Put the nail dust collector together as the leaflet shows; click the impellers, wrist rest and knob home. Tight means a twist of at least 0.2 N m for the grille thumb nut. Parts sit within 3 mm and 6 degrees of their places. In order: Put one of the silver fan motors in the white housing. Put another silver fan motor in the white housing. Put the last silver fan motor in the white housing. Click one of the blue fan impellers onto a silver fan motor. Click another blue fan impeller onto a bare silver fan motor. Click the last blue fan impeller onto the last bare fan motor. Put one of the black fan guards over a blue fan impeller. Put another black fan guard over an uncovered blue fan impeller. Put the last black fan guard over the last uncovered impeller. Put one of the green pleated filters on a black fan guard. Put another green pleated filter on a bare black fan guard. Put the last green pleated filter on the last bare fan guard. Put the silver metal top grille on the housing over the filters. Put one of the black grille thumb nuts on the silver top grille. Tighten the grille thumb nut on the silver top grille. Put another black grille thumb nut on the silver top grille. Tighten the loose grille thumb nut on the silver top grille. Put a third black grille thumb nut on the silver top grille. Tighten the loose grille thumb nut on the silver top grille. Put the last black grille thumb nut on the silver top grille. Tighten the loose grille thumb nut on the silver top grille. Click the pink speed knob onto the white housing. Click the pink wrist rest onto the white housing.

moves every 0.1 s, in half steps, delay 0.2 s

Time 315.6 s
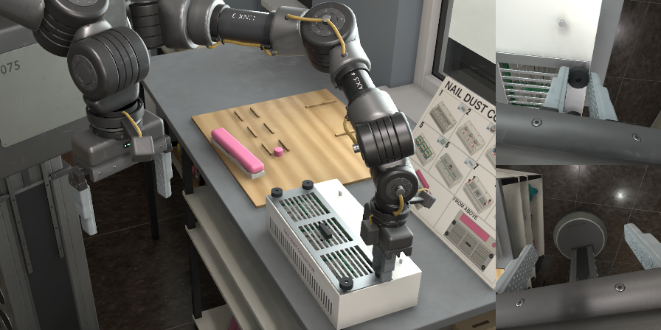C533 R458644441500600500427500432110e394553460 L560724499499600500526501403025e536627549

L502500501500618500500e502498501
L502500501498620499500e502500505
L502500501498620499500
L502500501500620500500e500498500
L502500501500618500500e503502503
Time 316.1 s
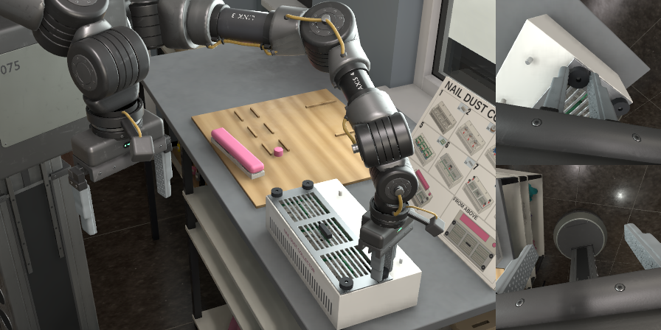C533 R458644441500600500427500432110e394553460 L560724499500600501426500432025e536627549

L500500500500618500500
L500500500500620500500e503500503
L500500500500620500500e503502503
L500500500500618500500
L500500500500618500500
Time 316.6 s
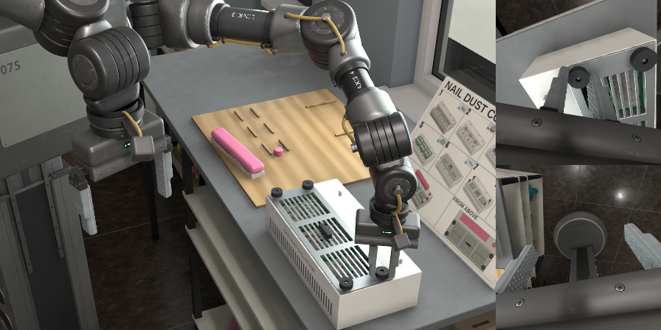C533 R459644441500600500427500432110e394553460 L560725499501600500403500525025e536626549

L500500500500616500500
L500500500500594500500
L500500500500554500500
hold
hold
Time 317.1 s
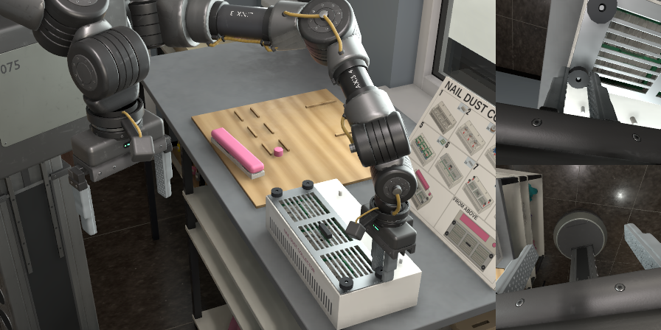C533 R458644441500600500427500432110e394553460 L560725499500600500464500593025e536623548

hold
L500500500500496500510
L500500500500488500509
L500500500500454500500
L500500500500416500500
L500500500500390500500
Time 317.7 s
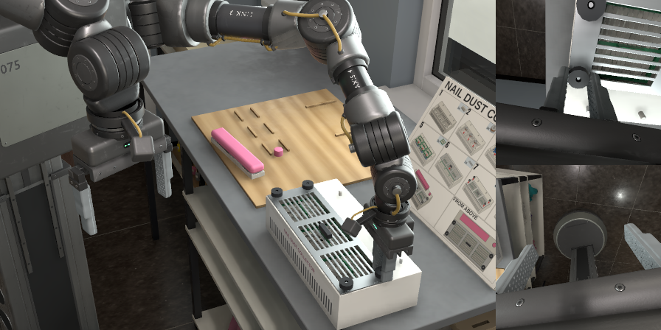C533 R459644441500600500427500432110e394553460 L560725499500600500469500595030e535623548

L499500502500384500500
L500500500500382500500
L500500500500380500500
L500500500500382500500
L497500501500382500500
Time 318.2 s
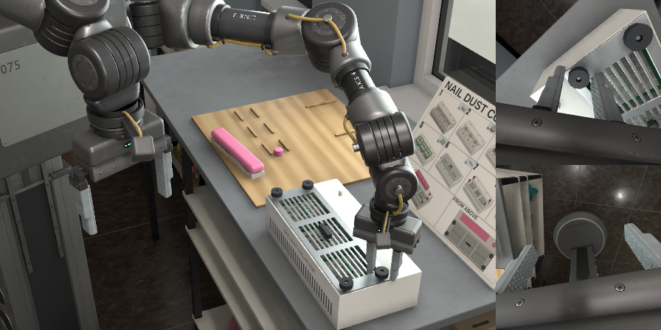C533 R459644441500600500427500432110e394553460 L560725499500600500408500540034e537628550

L500500500500382500500
L500500500500382500500e503512499
L500500500500382500500e501502498
L498498499500382500500
L498498499500380500500e500498500
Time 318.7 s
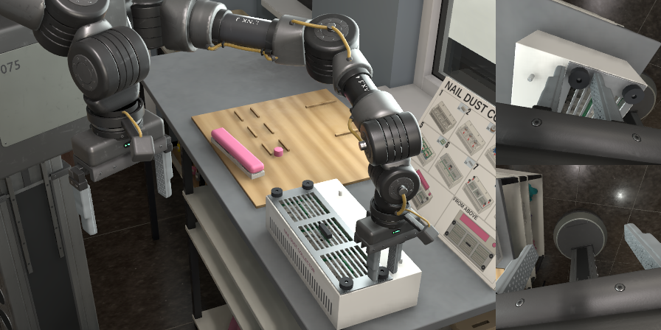C533 R459644441500600500427500432110e394553460 L560725499500600500417500445034e537633551

L500500500500382500500
L500500500500382500500e501498498
L499502502500382500500e500498500
Re499500502 L498500499500380500500
L498498499500382500500e501496498
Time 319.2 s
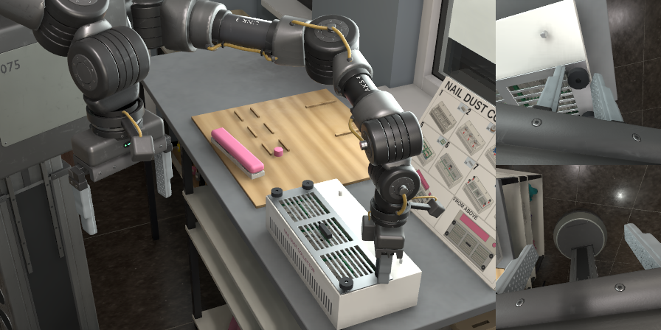C533 R458644441500600500427500432110e394553460 L560724499500600500492500400034e537634551

L497502501502382501500
L501496498500382500500e498488499
L500502500500380500500
L500498500500380500500e502498501
L500498500500380500500e499500502
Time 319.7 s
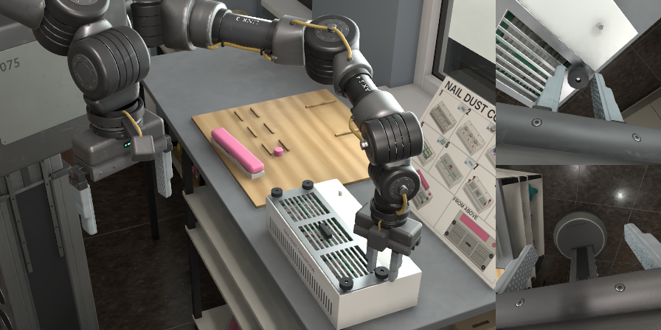C533 R458644441500600500427500432110e394552460 L560725499500600500585500447034e537634551

L500500500500382500500e500500500
L500500500500382500500e499502502
L500498500500382500500e499500502
L500500500500382500500e500498500
L499500502500388500500
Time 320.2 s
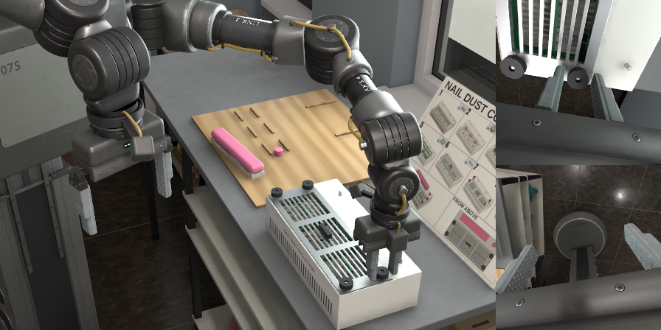C533 R459644441500600500427500432110e394553461 L560725499500600500590500543034e537634551

L500500500500426500500
L500498500500468500500
L500500500
hold
hold
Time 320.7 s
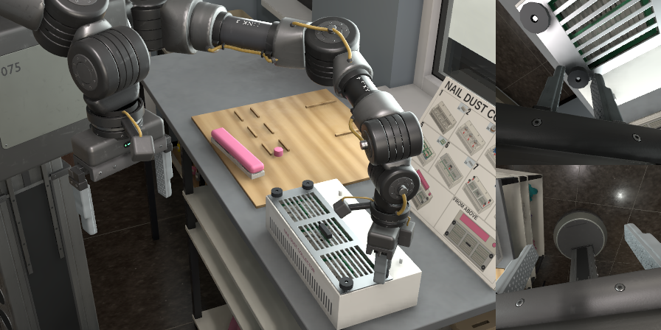C533 R459644441500600500427500432110e394553461 L560725499500600500538500592034e537635551

L500500500500502500480
L500500500500512500500
L500500500500544500500
L498500499500582500500e500480496
Re502496496 L499500502500606500500
L499500502500614500500
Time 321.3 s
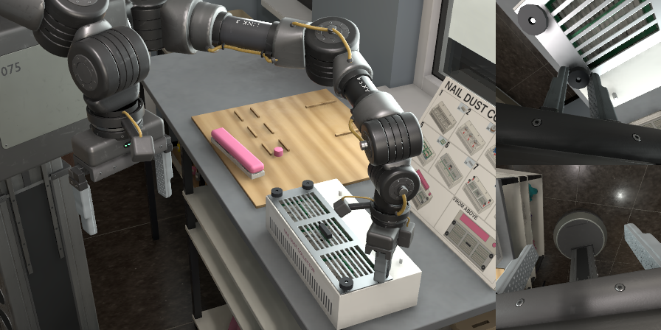C533 R459644441500600500427500432110e394553461 L560725499500600500543500590025e537635551

L499500502500614500500
L499500502500614500500
L499500502500614500500
L499500502500614500500e499490497
L499500502500614500500
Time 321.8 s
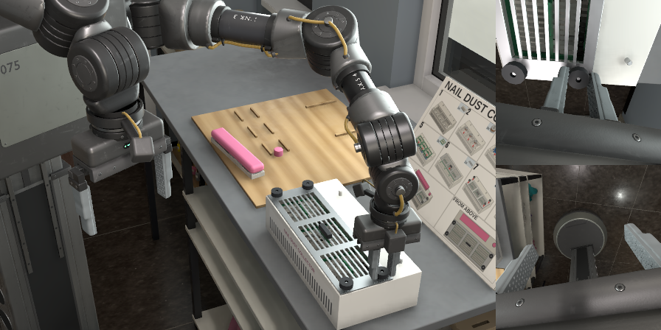C533 R458644441500600500427500432110e394553460 L560725499500600500599500514025e537629550

L501500503500614500500e500498500
L501500503502614501500
L501500503502614501500e500502496
L501500503500616500500e498502499
L502500501500614500500e498506499
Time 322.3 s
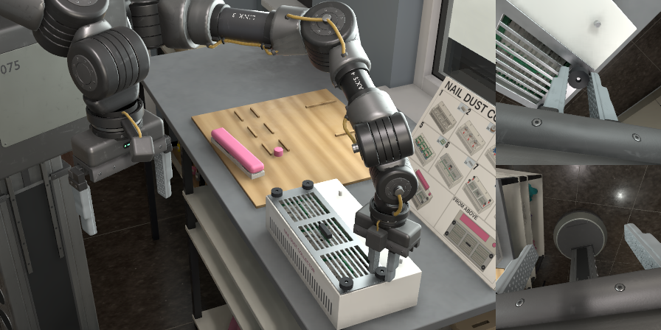C533 R458644441500600500427500432110e394553460 L560725499500600500575500434025e536627549

L502500501500614500500e497500497
L502500501500614500500e499500497
L502500501501614498500e502502501
L502500501501614498500
L502500501500616500500e502502501
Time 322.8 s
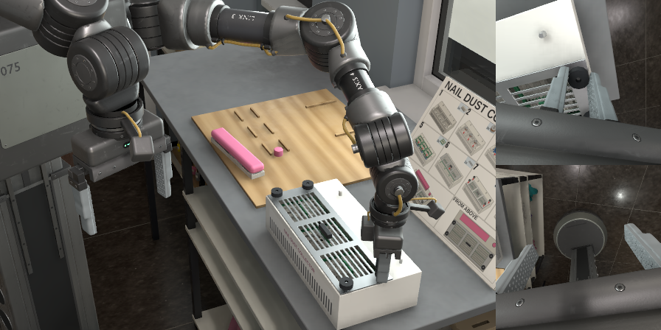C533 R458644441500600500427500432110e394553461 L560725499500600500479500402025e536627549

L502500501500616500500e502500501
L502500501500614500500e498504499
L502500501501616498500e502498501
L500500500500616500500
L500500500500614500500e502498501
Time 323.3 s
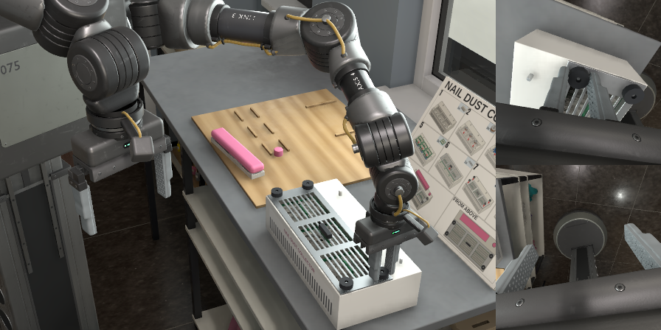C533 R458644441500600500427500432110e394553460 L560725499500600500412500453025e536627549

L500500500500614500500e503506503
L500500500500608500500
L500500500500572500500
L500500500500534500500
hold
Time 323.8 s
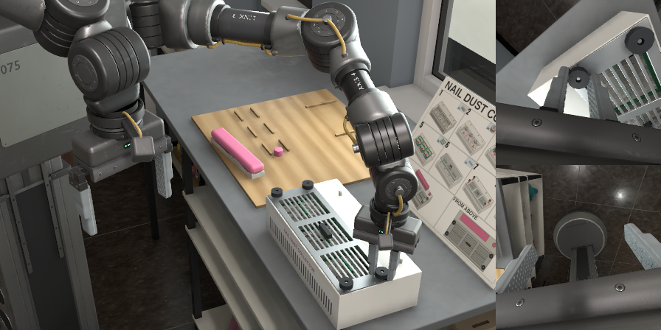C533 R459644441500600500427500432110e394553460 L560725499500600500411500545025e536627549

hold
hold
L498500499500544500500
L498500499500582500500
L498500499500572500500
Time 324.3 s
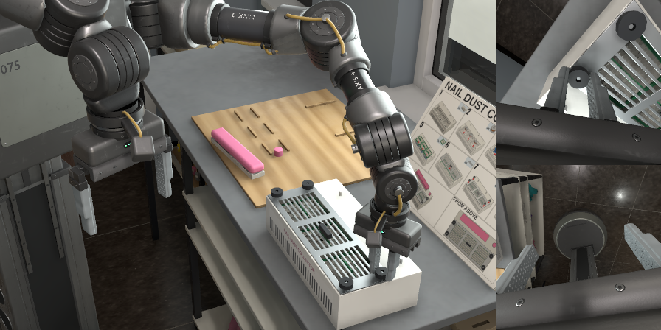C533 R459644441500600500427500432110e394553460 L560725499500600500424500564024e536626549

L500500500500534500500
hold
hold
L500500500500502500513
hold
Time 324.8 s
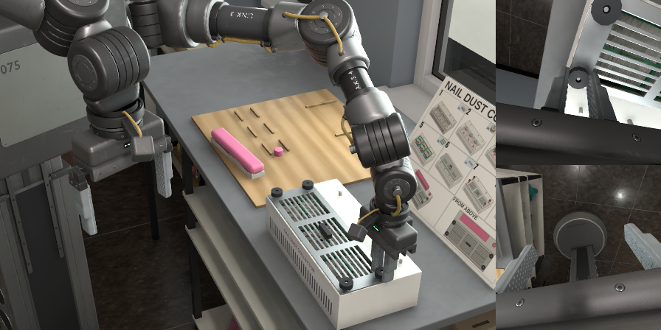C533 R459644441500600500427500432110e394553460 L560725499500600500454500589023e536624548

hold
hold
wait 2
L498480506500498500500
L495462513500494500500
L490456535498480499500
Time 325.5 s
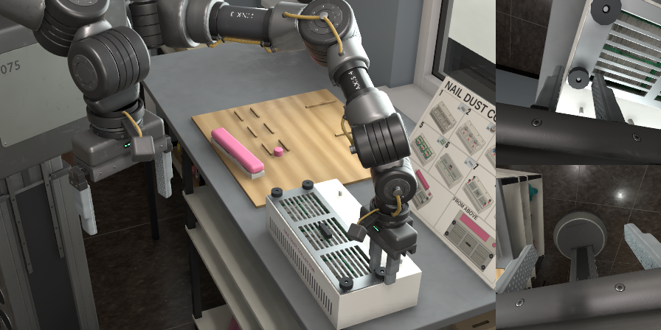C533 R459644441500600500427500432110e394553460 L560725499500600500454500589036e536624548

L481468557500470500500e523482572
L478478575500460500500e527496593
L476488581500458500500e524504596
L476494581500456500500
L474498580499456502500
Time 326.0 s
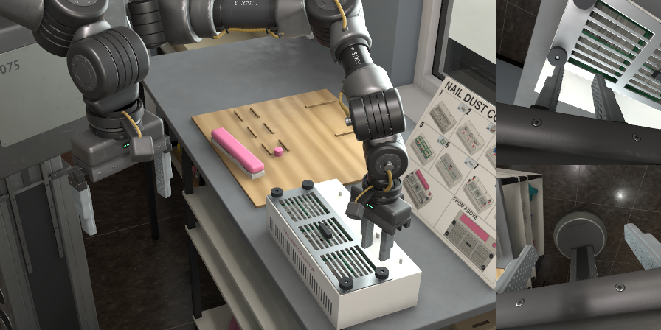C533 R458644441500600500427500432110e394553460 L557717509501600500439501579036e540619561

L475498578499458502500
L476500579502458501500
L476500579502458501500
L474502580502456501500
L474504580500458500500
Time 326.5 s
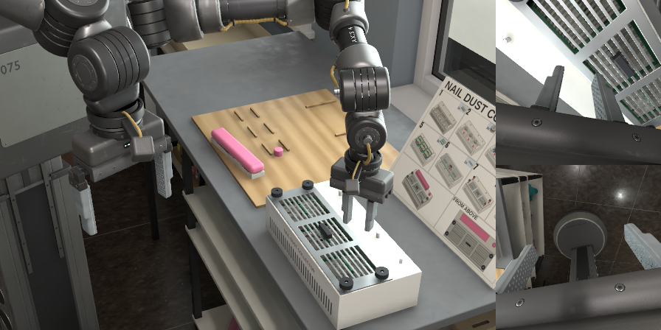C533 R459644441500600500427500432110e394553460 L552717526501600499417501556036e543620583

L475504578500458500500
L476504581499458502500
L476504581499456502500e483508579
L476504579500456500500e481506574
L474504580502456501500
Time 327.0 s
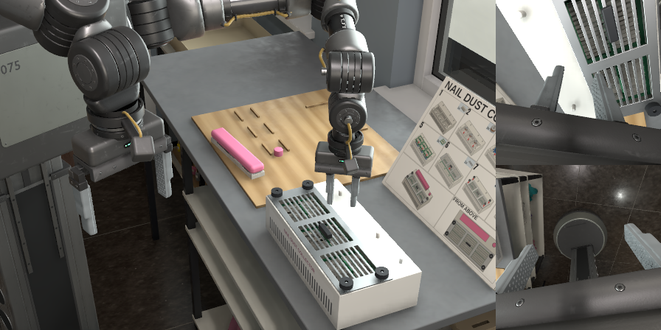C533 R459644441500600500427500432110e394553460 L545717548501600500402501518036e541623603

L474504580502458501500
L473506582502458501500
L476504579500458500500
L476506581500456500500
L474508580500456500500
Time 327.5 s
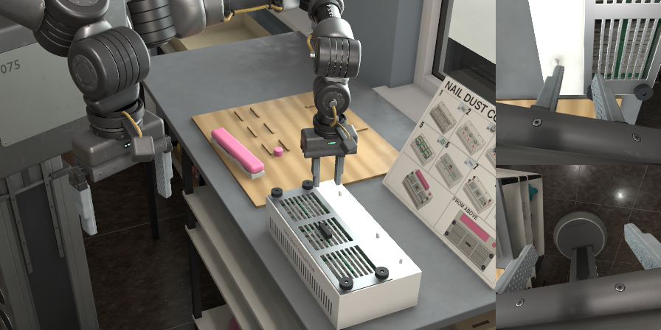C533 R458644441500600500427500432110e394553460 L539718567501600500402501482036e535626622

L474510580500456500500
L475512578500458500500
L475514578500458500500
L474516580502458501500
L476516579502458501500e439512566
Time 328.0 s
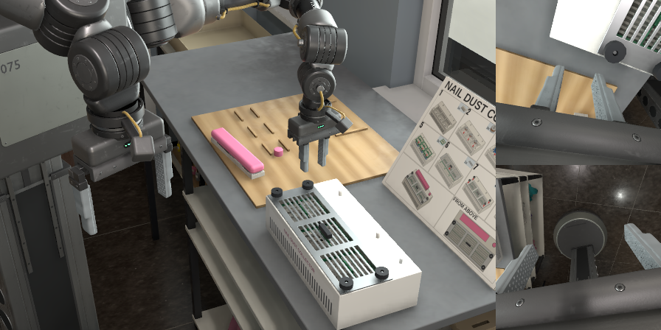C533 R459644441500600500427500432110e394553460 L534720587501600500415500448036e524632642

L476518581502456501500e439498559
L476518581500458500500e436484556
L474518580500458500500e438476552
L476518579500458500500e435478547
L476518579500458500500
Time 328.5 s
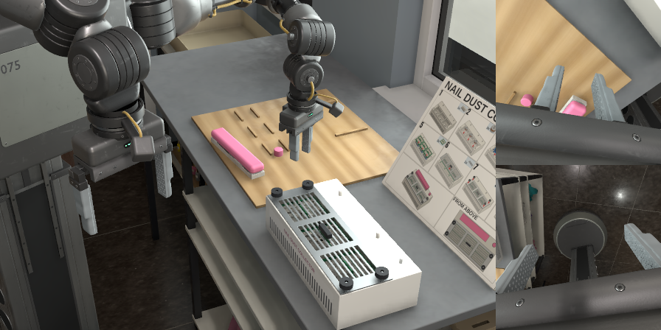C533 R459644441500600500427500432110e394553460 L528725606500600501439500421036e508634658

L476518579500456500500
L474520580500456500500
L474520580500456500500
L475520578500458500500e433500531
L476520575501460498500e435504527
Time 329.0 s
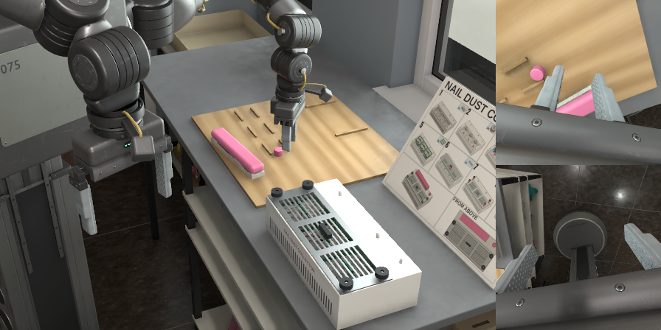C533 R459644441500600500427500432110e394553460 L522729626500600500471500404036e492630669

L481520562501466498500e450506521
L486518546500476500500e467502512
L493510523500488500500e483504506
hold
L500500500
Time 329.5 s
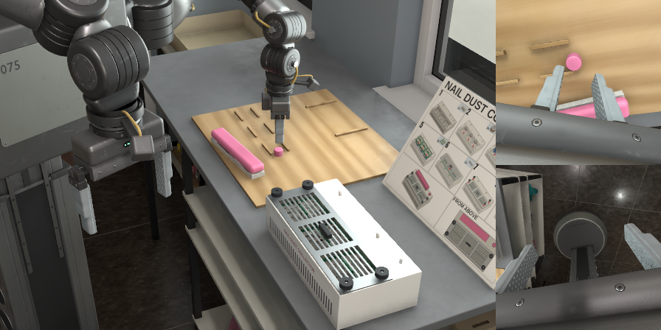C533 R458644441500600500427500432110e394553460 L517734642500600500501500400036e479630675

hold
hold
L501516498500498500500
L501532498
L503548499
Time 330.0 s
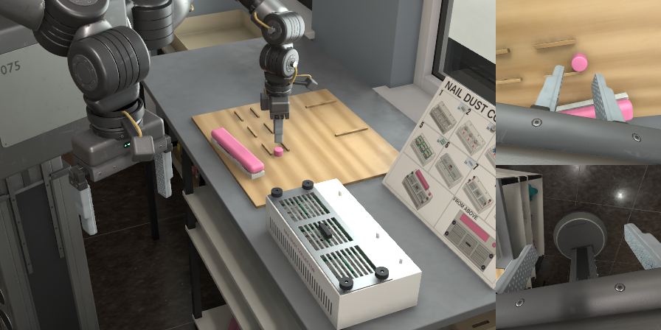C533 R459644441500600500427500432110e394553460 L516735643500600500503500400036e478631675

L503552499
L501542498
L501526498e503518499
L498510499e495512502
Le495506502
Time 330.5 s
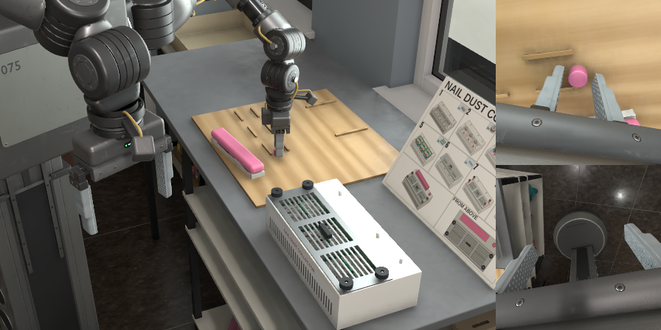C533 R459644441500600500427500432110e394553460 L517746643500600500504500400036e482635673

hold
hold
hold
L500500500500500500464
hold
hold
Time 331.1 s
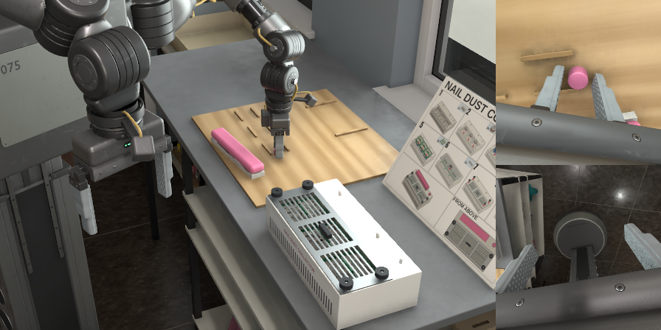C533 R459644441500600500427500432110e394553460 L517746643500600500504500400036e482637673

hold
hold
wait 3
L500476500
L501452498
L505428487
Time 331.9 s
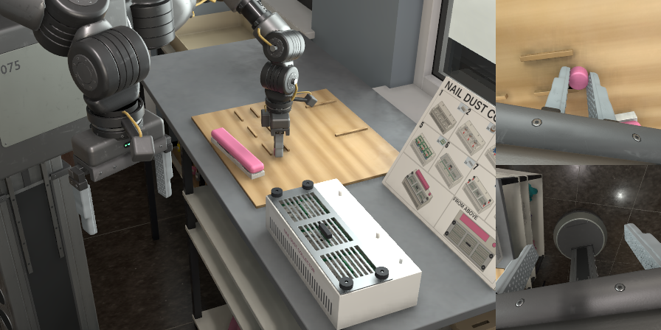C533 R459644441500600500427500432110e394553460 L517746643500600500504500400022e482637673

L511422468
L526430437500498500500e535482488
L538448407e570498472
L547464390e595508457
L547474385499498502500e606508446
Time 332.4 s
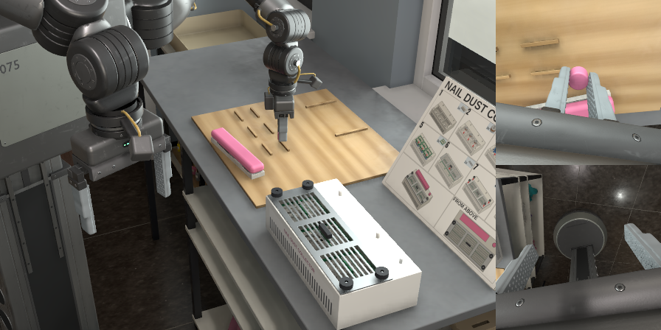C533 R458644441500600500427500432110e394553460 L520730635501600500505500400022e482630673

L547476383e609508434
L545478384500498500500e606510426
L547478383500498500500
L547482383
L547486383500498500500
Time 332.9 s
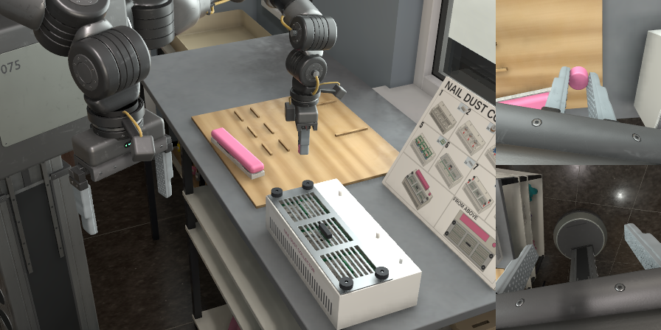C533 R459644441500600500427500432110e394553460 L531723607500600500506500400022e506632660

L547486383
L547486383500498500500
L547488385500498500500
L547492383e560496389
Re501500498 L547496383499498497500e554484384
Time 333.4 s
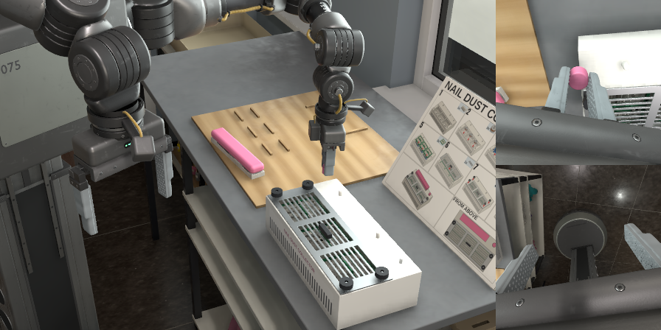C533 R459644441500600500427500432110e394553460 L543720578499600500508500400022e528633636

Re501502498 L548496381499498497500e545472378
L547498383e535476376
L547498383500498500500e529474376
L547500383e521480375
L549498384e512488375
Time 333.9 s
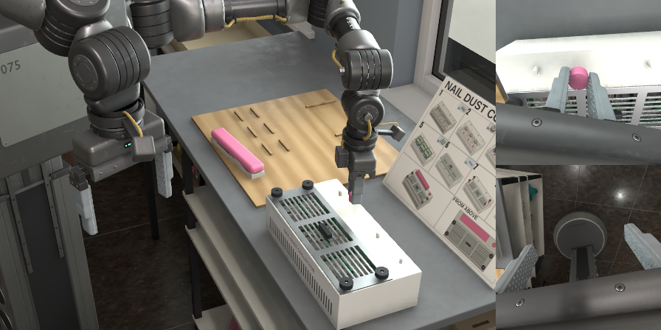C533 R459644441500600500427500432110e394553460 L555719550500600500509500400022e541629607

L547500383499498497500e504500374
Re502498501 L547502385499496497500e495506368
L544502386
L537502409
L527498433
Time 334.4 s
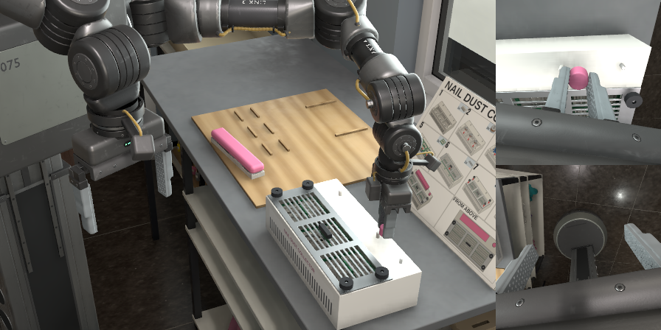C533 R459644441500600500427500432110e394552460 L565719524500600500511500401022e543627576

L514500467
L505502489
hold
hold
hold
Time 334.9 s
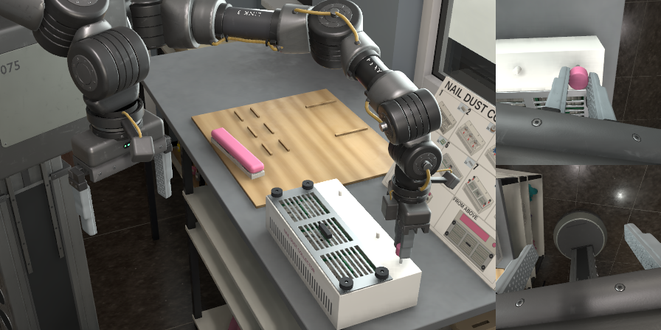C533 R458644441500600500427500432110e394553460 L571720510500600500512500401022e539629558

hold
L500510500
L499520502502498501500
L499524502
L500516500
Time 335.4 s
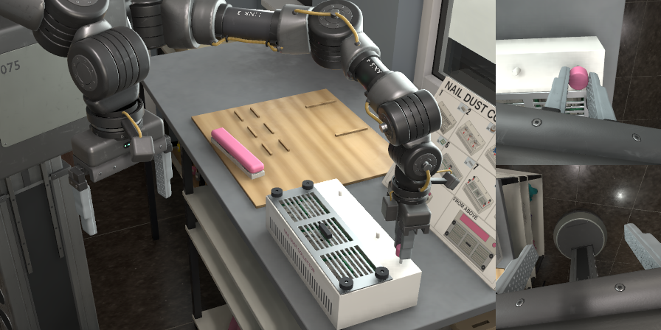C533 R458644441500600500427500432110e394553460 L571721510500600500512500401022e539629558

L501508498
hold
hold
L500506500
L500512500
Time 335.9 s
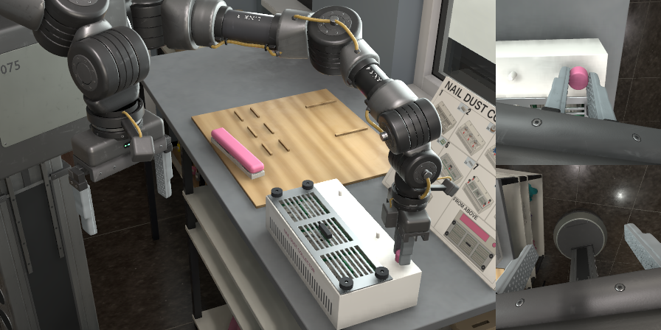C533 R458644441500600500427500432110e394553460 L571724510500600500513500401022e539632556

L500518500
L500516500
L500518500
L500524500
L500526500
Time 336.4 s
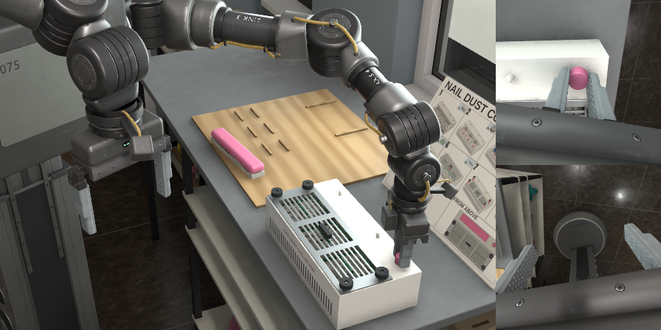C533 R458644441500600500427500432110e394553460 L571725510501600500513500401022e539633556

L500522500
L500512500
L500500500
L500498500
hold
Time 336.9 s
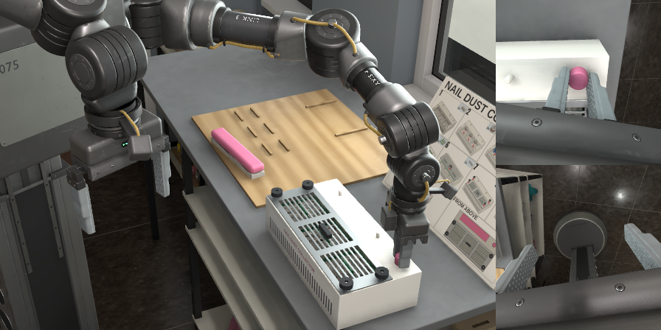C533 R458644442500600500427500432110e394553460 L571726510501600500513500401022e539633556

hold
hold
hold
L500498500500500500530
hold
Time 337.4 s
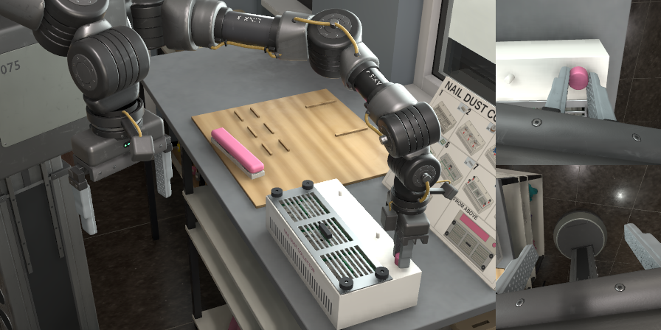C533 R459644441500600500427500432110e394553460 L571726510500600500513500401022e539633556

hold
hold
hold
hold
hold
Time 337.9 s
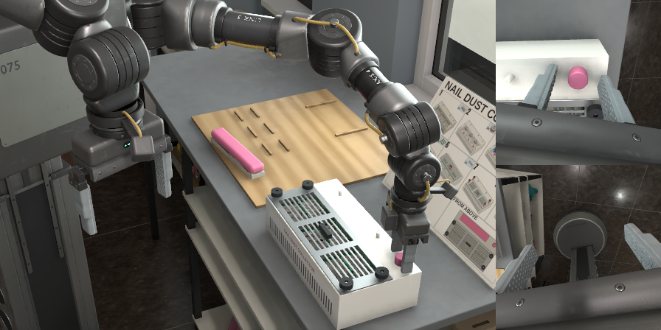C533 R458644441500600500427500432110e394553460 L571725510500600500513500401052e539633556

hold
L497478501
L491458507500498500500
L472450527500488500500
L451458551500476500500e519462586
L432472576500466500500e519464612
L424484592499462502500e514476620
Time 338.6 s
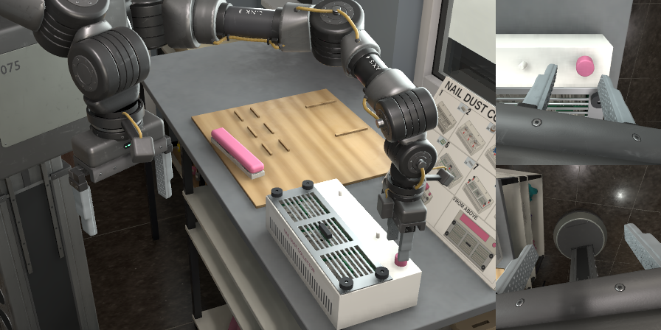C533 R459644441500600500427500432110e394553460 L568719513500600501517501402052e540629561

L424496603499458502500
L429502605499458502500
L436506610501458503500e493498612
L440506611501458503500e487492607
L445506614499458502500
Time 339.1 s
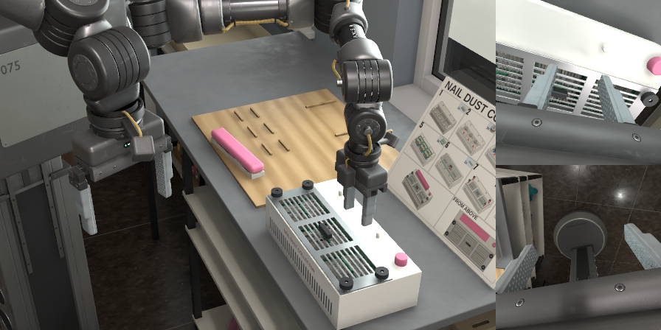C533 R459644441500600500427500432110e394553460 L552716533501600500545499411052e543625589

L446508616500458500500
L450510618502458501500
L452510619501458503500
L454512617501458503500
L454512617502460501500
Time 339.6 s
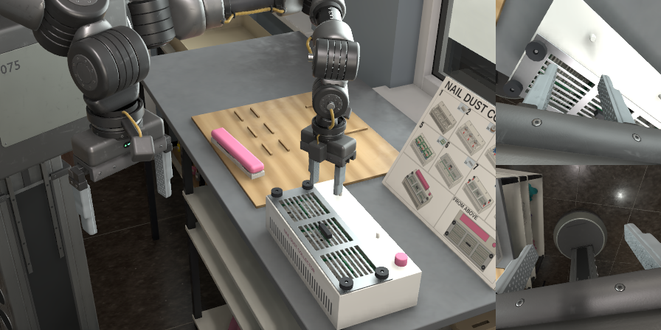C533 R459644441500600500427500432110e394553460 L538718563501600500576499435052e538626616

L455512616500460500500
L455514616500460500500
L454516613500458500500
L451518614502458501500e401506600
L447518614501458503500e396484591
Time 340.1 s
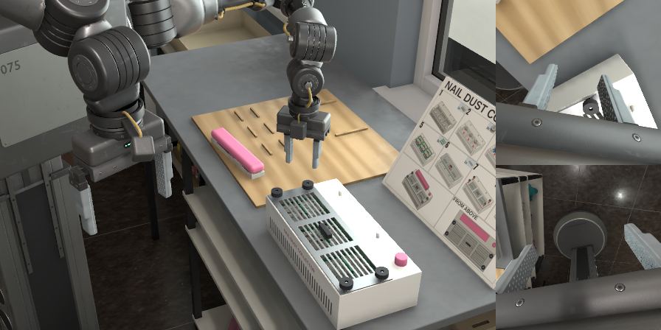C533 R459644441500600500427500432110e394553460 L527721592500600499593500464052e521633646

Re500500500 L448516613502460501500e394468580
L441518612500460500500
L439518607501460498500
L433518602500458500500e371486558
L428518598500458500500e368494548
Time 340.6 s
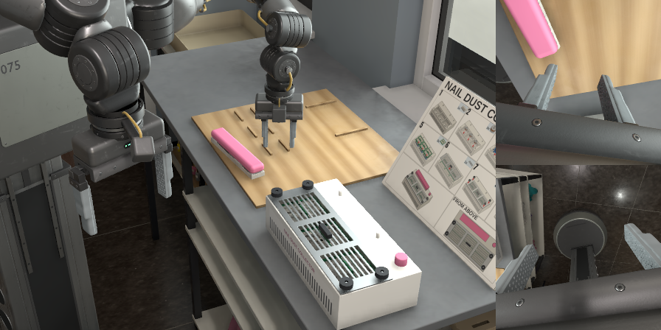C533 R459644441500600500427500432110e394553460 L514725619500600500600500498052e495630667

L418518594500458500500e363496539
L414518590500460500500e359496529
L409518582500462500500e370480516
L408518573500464500500e396458505
L421516556500470500500e432450498
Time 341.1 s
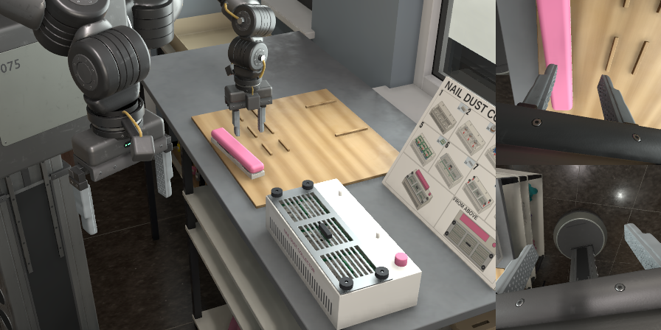C533 R459644441500600500427500432110e394553460 L496730643500600500594500533052e462628678

L444512538500478500500e456462497
L471508518e479482498
Le494490500
hold
L500500500
